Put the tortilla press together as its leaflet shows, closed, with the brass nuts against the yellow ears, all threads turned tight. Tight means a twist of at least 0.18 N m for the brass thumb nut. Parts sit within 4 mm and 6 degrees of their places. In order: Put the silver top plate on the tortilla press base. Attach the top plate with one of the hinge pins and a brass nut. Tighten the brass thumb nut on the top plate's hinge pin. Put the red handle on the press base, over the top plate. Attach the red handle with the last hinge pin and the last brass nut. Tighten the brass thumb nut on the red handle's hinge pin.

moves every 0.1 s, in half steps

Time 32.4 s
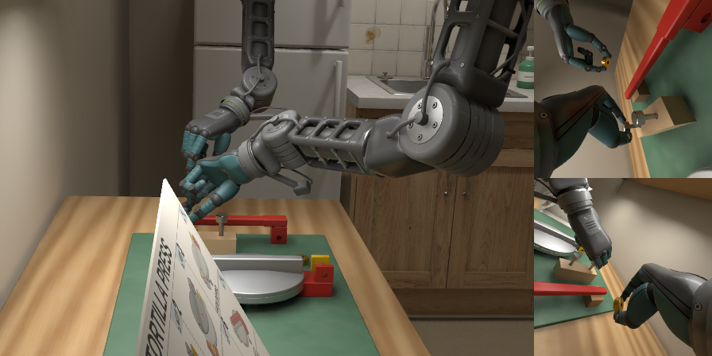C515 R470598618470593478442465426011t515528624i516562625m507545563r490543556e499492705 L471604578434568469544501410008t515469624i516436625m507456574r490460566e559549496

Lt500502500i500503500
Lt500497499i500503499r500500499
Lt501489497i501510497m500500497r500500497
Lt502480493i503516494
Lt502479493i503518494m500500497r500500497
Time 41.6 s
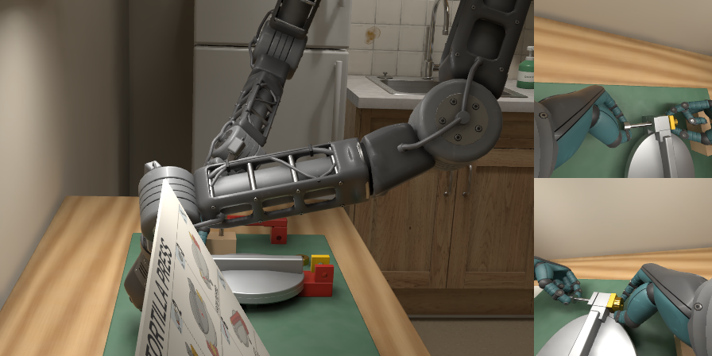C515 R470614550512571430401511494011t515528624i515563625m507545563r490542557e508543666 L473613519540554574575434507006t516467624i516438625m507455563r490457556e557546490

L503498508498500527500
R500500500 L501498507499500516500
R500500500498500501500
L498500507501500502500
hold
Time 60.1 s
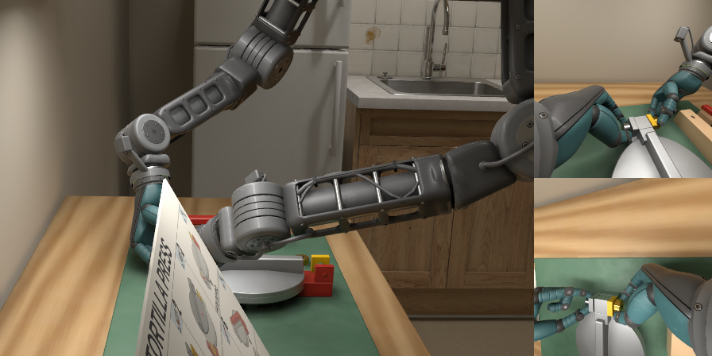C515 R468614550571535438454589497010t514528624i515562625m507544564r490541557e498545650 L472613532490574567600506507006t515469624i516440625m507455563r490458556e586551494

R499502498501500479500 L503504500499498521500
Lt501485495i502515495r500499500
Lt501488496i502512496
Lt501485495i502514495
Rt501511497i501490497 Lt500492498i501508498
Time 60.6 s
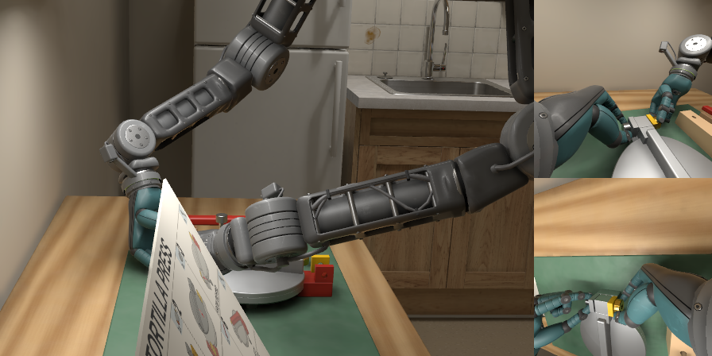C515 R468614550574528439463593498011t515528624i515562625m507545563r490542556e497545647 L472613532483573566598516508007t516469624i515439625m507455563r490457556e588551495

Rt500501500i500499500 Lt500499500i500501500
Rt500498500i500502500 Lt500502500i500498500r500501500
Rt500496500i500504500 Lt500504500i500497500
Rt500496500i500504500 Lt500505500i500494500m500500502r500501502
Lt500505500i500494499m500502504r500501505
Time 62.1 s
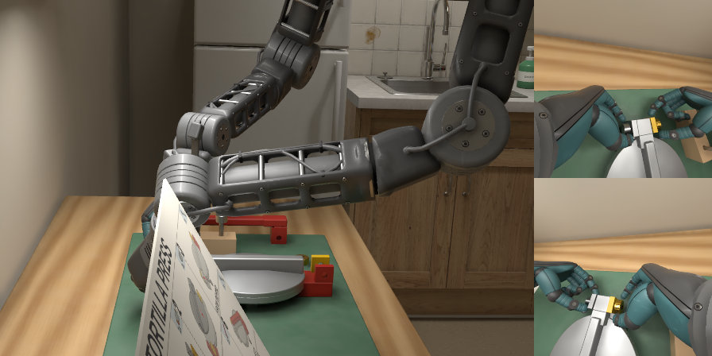C515 R469613550532569435407536493019t514523624i515571625m506543574r490540566e514547662 L471614531541558571578437507016t515475624i515432626m506456574r490460566e562548491

R510498500494502571500 L493506498505502428500
R507500499494502563500 L494506499505500435500
R507504502495502555500 L494506499504500446500
R508506504498502537500 L500504500501502466500
hold
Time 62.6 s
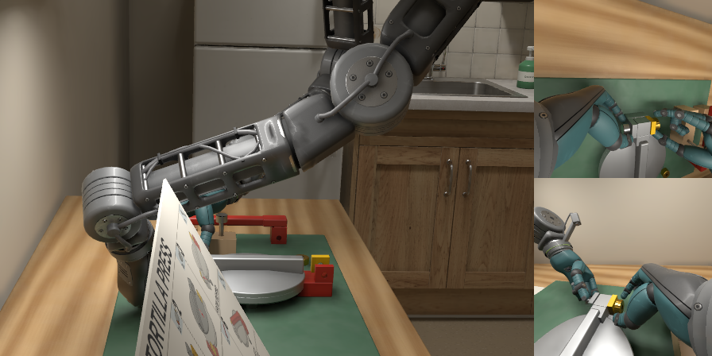C515 R470613550498574432401490493018t515524624i515571625m506543574r490540566e544550655 L471614531562531572541409504016t515475624i515432626m506456574r490460566e533538498

L502502499500500497500
hold
hold
Rt501501500i500498500 Lt500498500i500503500
Rt501504500i500496500 Lt500495500i500505500
R500500500t500504500i500496500 Li500506500
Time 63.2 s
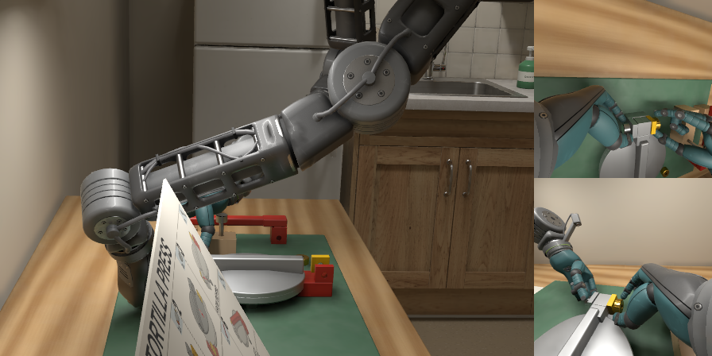C515 R470613550497574433401490493016t515525624i515569625m506543574r490540566e545550654 L471614531562530572541409503013t515473624i516434626m506456574r490460566e533537498

Rt500504500i500496500 Lt500496500i500506500
Rt500504500i500496500 Lt499496500i500506500
Rt500499500i500496500 Lt499500500i500502500
Ri500498500 Lt500492498i501509497m500500499r500500499
Rt500507498i500494498m500500499 Lt502485495i503516494m500500497r500500497
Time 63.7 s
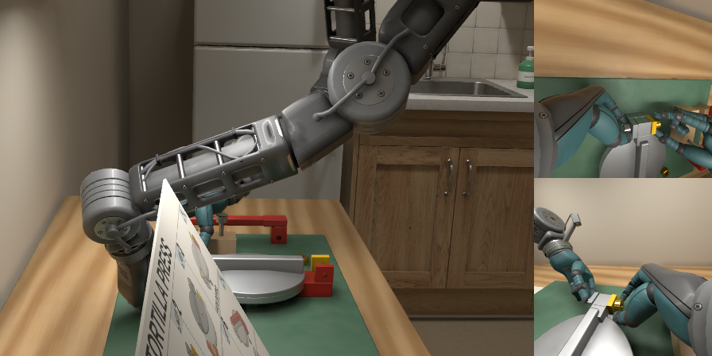C515 R470613550497574433401490493013t515526624i515565626m506543574r490540566e545550654 L471614531562530572541409503007t515470625i515439626m506456574r490460566e533537498

Rt501515496i502487496m500500497r500500497 Lt502480493i503520492
Rt502521494i503481493 Lm500500497r500500497
Rm500500497r500500497 Lt502480493i504520492m500500497r500500497
R497498500500500487500m500500497r500500497 L500500500498500514500m500500497
R493498498503500468500m500500497 L503498500497500532500m500500497r500500497
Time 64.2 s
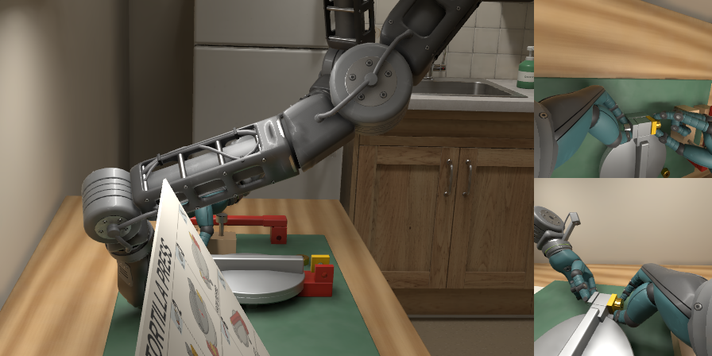C515 R470613550500574433400493493009t515529624i516563625m506543570r490540562e543550656 L471614531561533572544410504005t516468624i517440626m506456569r490460561e535539497

R490500497503498449500m500500497r500500497e366488546 L506496501497498551500
R492502499506498437500e353480536 L507494502495498562500t501481493m500500497r500499497
R490504500506500429500m500500497r500501497 L508494504496500569500
R492506499506500427500 L508494504495500572500m500500497r500499498
R490506500508500425500t503520494m500500497r500501498e423490473 L510494503495500575500
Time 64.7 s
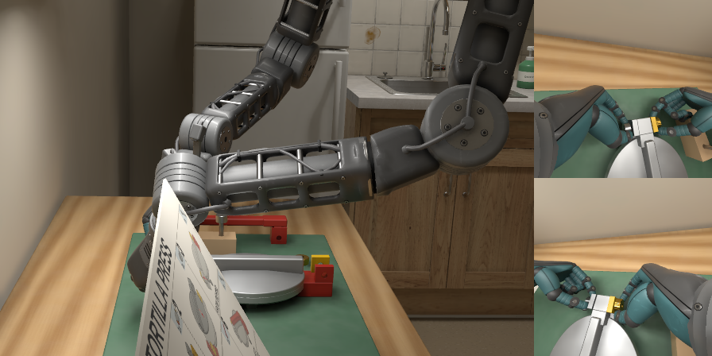C515 R469614550539565435412547494010t514528624i516563625m506543566r490541558e511546662 L471613531533563570585447507006t517469624i518441625m506456565r490459557e564549491

R490506500507498421500e451502450 L511496504495500578500m500499498r500499499
R494508499506498419500i502484495m500501498r500501499e456504438 L512498506494500581500
R494506499504498431500 L509500505495500572500
R496504498505500445500 L510502503496500556500m500500499r500499499
R498502497503500468500i503483494m500501499r500501499 L506502501497500532500
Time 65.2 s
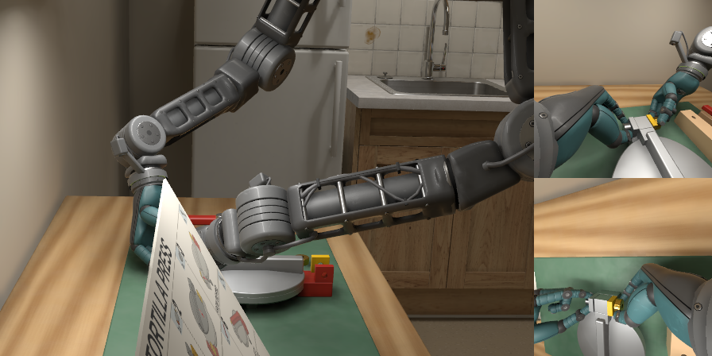C515 R468614550572532438457590498010t515529624i515563625m506544563r490542557e499546648 L472613532488574566599509508006t517469624i518440625m506455563r490458556e586550493

hold
hold
hold
Rt502511497i502490497 Lt500489497i500511496
Rt500501500i500499500 Lt500499500i500501500
Rt500498500i500502500 Lt500502500i500498500
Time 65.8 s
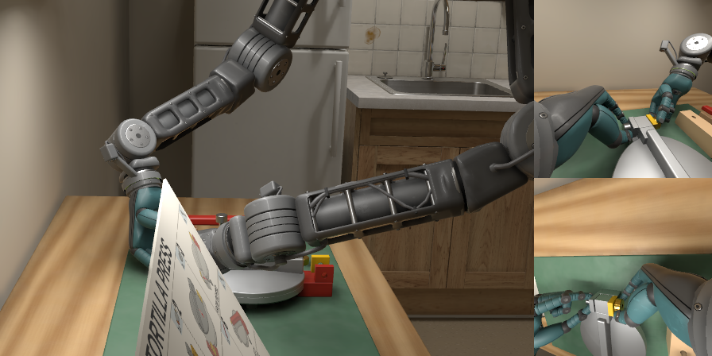C515 R468614550574529439462593498011t515528624i515564625m506545562r490543556e498546647 L472613532484573566599514508007t517469624i517439626m506455563r490457556e587550494

Rt500496500i500504500 Lt500504500i501497500
Rt500496500i500504500 Lt500505500i500494500m500501502r500501502
Lt499505500i499493499m500501506r500501505
Rt500498500m500499504r500499503 Lt499502500i498494499r500501506
Ri500501500m500499506r500498506 Li498498500m500500506r500501505
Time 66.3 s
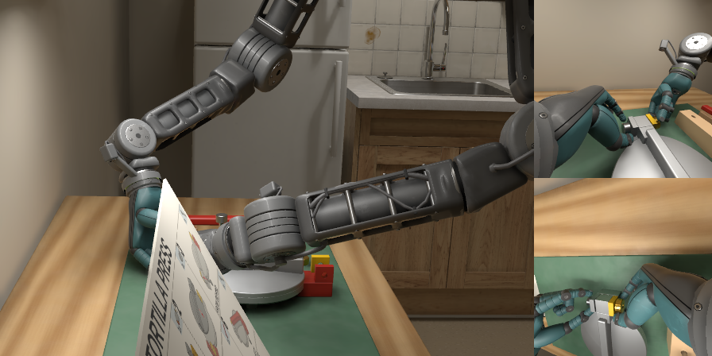C515 R468614550574529439462593498018t514524624i515569625m506545563r490543556e498546647 L472613532484573566599514508016t516475624i517431625m506456567r490458560e587550494

R501500502501500507500i500501500m500500506r500497507 L499500498501500492500t499500500i499501500m500500506r500501505
R501498502498500527500m500500506r500499506 L496500498503500472500m500500505r500501504
R503496500497500548500t501500500m500499505r500500504 L493500501506500452500m500500502
R506494501495500565500m500499504r500500503 L489502499505500435500i499500500m500500501
R508492501493500576500m500500502 L489504499505500422500m500500501
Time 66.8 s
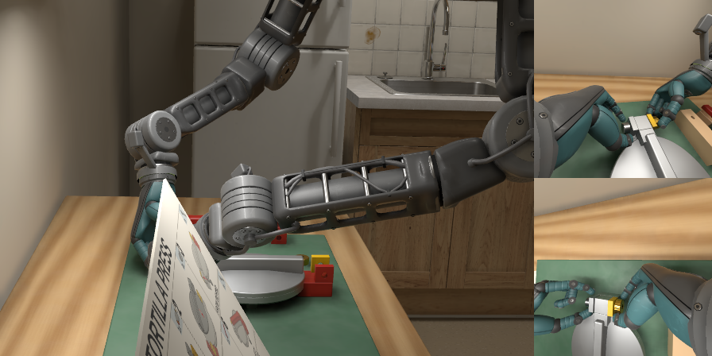C515 R468614550561549438435576496018t515523624i515570625m507543572r490541565e504546655 L472613532508572569598482507015t515475624i516432625m506457573r490459565e578550491

R508492501492500580500m500500502 L488502497504498418500
R509492498492500580500e600516524 L490504497506500419500
R510494500492502577500e622520504 L493506498505500422500
R510496500494502573500e633518485 L494508499506500427500
R508500501494502563500e629512468 L493506501505500435500
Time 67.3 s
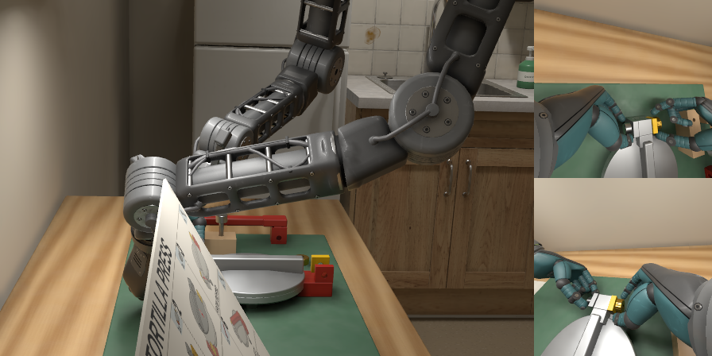C515 R469613550516573434401514492018t515523624i515570625m507543574r490540566e530550660 L471614531552546572562421505016t515475624i515432625m506457574r490459566e547544493

R507504502497500551500 L494504499503502449500
R505504504499500531500 L500502500502502470500
R502504503
L502504499499500498500
hold
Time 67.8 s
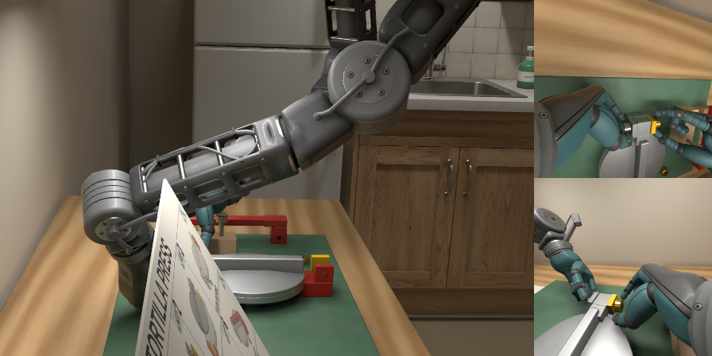C515 R470613550498574433401490492017t515524624i515570625m507543574r490540566e546550654 L471614531562530572540409503016t515475624i515432625m506457574r490459566e533537498

hold
Rt500504500i500495500 Lt500496500i500504500
hold
Rt500504500i500495500 Li500504500
Rt499504500i500495500 Lt499497500i500504500
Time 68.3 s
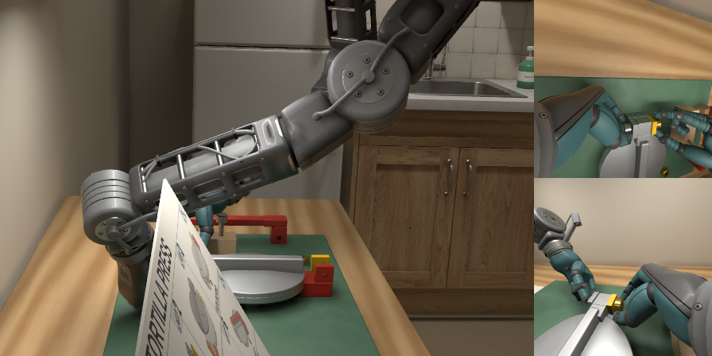C515 R470613550498574433401490492013t515527624i515566626m507543574r490540566e546550654 L471614531562530572540409503010t515471624i515435625m507457574r490459566e533537498

Rt499500500i500499500 Lt499497500i500504500
Rt500507498i501493498m500500499r500500499 Lt500501500i501504500
Rt501515496i502486495m500500497r500500497 Li500505500
Rt502520493i503481493 Lt500496499i500503499
Rt502519494m500500497r500500497 Lt501488497i502510496m500500498r500500498
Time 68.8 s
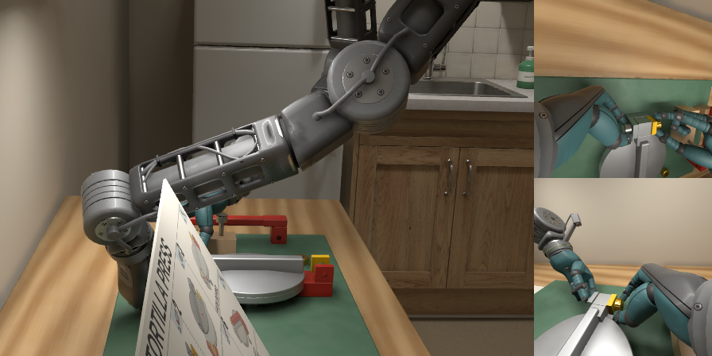C515 R470613550498574433401490492010t515528624i515563625m507543572r490540564e546550654 L471614531562530572540409503009t515472624i515439626m506457574r490459566e533537498

Rt502520494i503482494m500500497r500500497 Lt502481494i503516493m500500497r500500497
Rm500500497 Lt502480494i503518493m500500497
R496498498501500484500m500500497r500500497 L500498500498500517500m500500497r500500497
R493498498502500463500 L503496500497500538500t501487496i502512496m500500497r500500497
R492500499504500444500m500500497r500501497e366490546 L506494501496500556500t501490497i501510497m500500497
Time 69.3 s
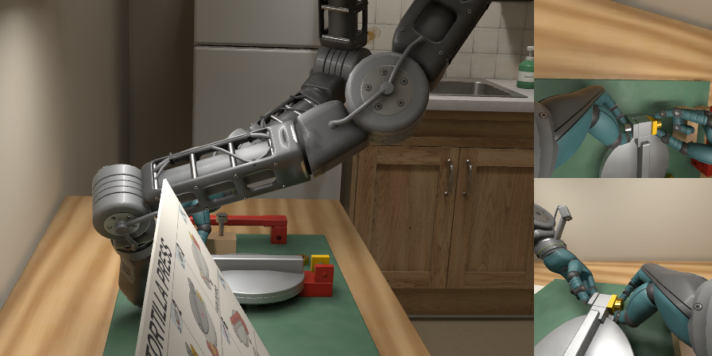C515 R469613550507574433400502493010t514529624i516563625m507543568r490540559e537550658 L471614531558539572552415505006t515469624i516440625m507456570r490459561e541541495

R492502499507500431500 L508494501496500566500t502487496i502512496m500500497r500500497
R490504500508498425500t504520494m500500497r500501498 L508494501494500573500t502484495i503514495m500500497
R490506500508498423500 L510494503493500576500t501481494i502515494m500500497r500499497
R491506502507500421500e417488468 L512494503495500578500t501480494i503516494m500500497
R492508499507500421500i502483494m500501499r500501499e436494451 L512496503494500581500m500500497
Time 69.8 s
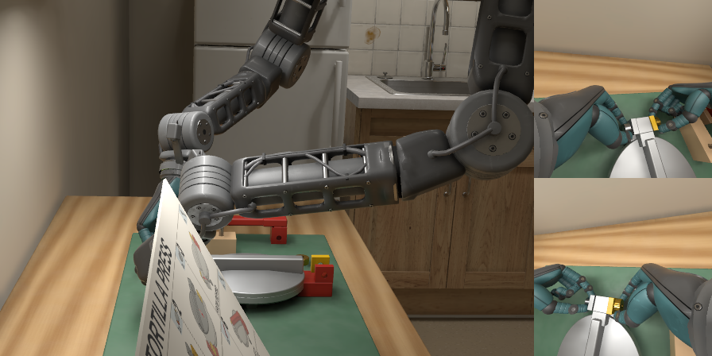C515 R468614550551558437423564495010t515528624i516562625m507543564r490541557e507546659 L471613531521569569593465507006t516469624i516441625m507456565r490459557e572549490

R493508498507498424500e446498441 L512500503495498578500t501481494m500499498r500499499
R494506499505498435500 L510500503496498566500i502518493
R497504500503500452500 L507502502497500548500
R499500498502500476500 L503504500498500524500
hold
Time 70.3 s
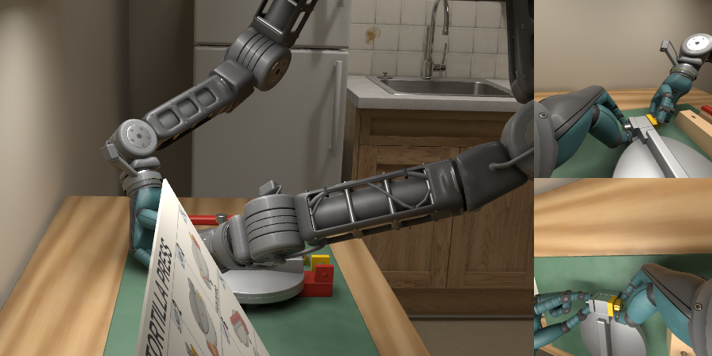C515 R468614550573528438462593498010t515528624i515562625m507544563r490542556e498546647 L472613531484573566599514508006t516469624i516440625m507455563r490458556e587550492

hold
Rt503518495i502486496m500501499r500501500 Lt501485495i503515494r500499500
Rt501508498i501494498 Lt500494498i501506498
Rt500499500i500501500m500499500r500499500 Lt500501500i500499500r500501500
Rt500497500i500502500m500499501r500499500 Lt500503500i499497500r500501500
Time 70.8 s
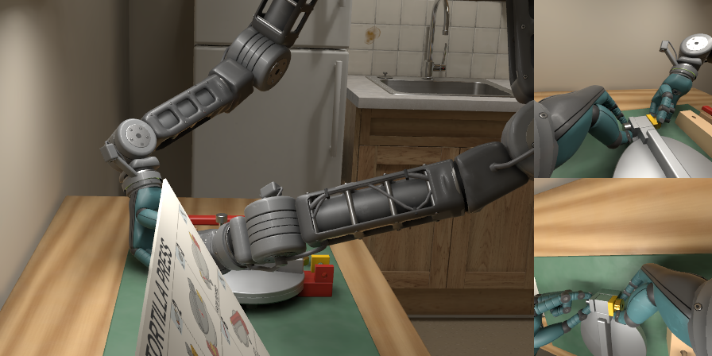C515 R468614550574529439462593498012t515528624i515564625m507545563r490543556e498546647 L472613531484573566599515508008t516470624i516439625m507455563r490457556e587550492

Rt500495500i500504500 Lt500504500i500496500
Li500497500
Li500497500m500500502r500500502
Ri500502500m500499505r500499504 Lt499501500i499497500m500501505r500501505
Rm500499507r500498506 Lm500500506r500501505
